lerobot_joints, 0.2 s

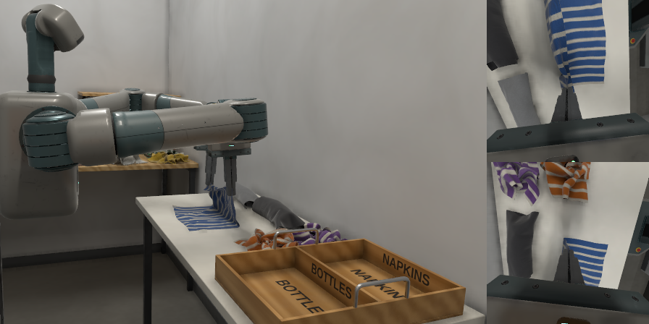R joints 97 6 -91 87 -88 90 -5, 601 75 116, 7 -1 -100, -100 6 -7, 2. L joints 102 49 -102 96 99 -88 -48, 616 325 97, -5 1 -100, -100 6 5, 2. Torso joints 604. Base. Camera 47 -1274 445, 40 90 -16, 92 -40 4
{"right_j1.pos": 96.7, "right_j2.pos": 6.0, "right_j3.pos": -90.8, "right_j4.pos": 87.4, "right_j5.pos": -87.6, "right_j6.pos": 89.9, "right_j7.pos": -5.0, "right_grip.pos": 1, "left_j1.pos": 101.8, "left_j2.pos": 49.0, "left_j3.pos": -102.3, "left_j4.pos": 96.0, "left_j5.pos": 99.3, "left_j6.pos": -88.2, "left_j7.pos": -47.6, "left_grip.pos": 1, "t1.pos": 604.0, "forward.pos": 0.0, "left.pos": 0.0, "turn_left.pos": 0.0}

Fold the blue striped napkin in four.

{"right_j1.pos": 97.3, "right_j2.pos": 7.0, "right_j3.pos": -92.4, "right_j4.pos": 97.4, "right_j5.pos": -92.3, "right_j6.pos": 88.2, "right_j7.pos": 4.0, "right_grip.pos": 0, "left_j1.pos": 101.6, "left_j2.pos": 52.6, "left_j3.pos": -102.2, "left_j4.pos": 103.2, "left_j5.pos": 96.8, "left_j6.pos": -86.1, "left_j7.pos": -43.9, "left_grip.pos": 0, "t1.pos": 604.3, "forward.pos": 0.0, "left.pos": 0.2, "turn_left.pos": 0.0}
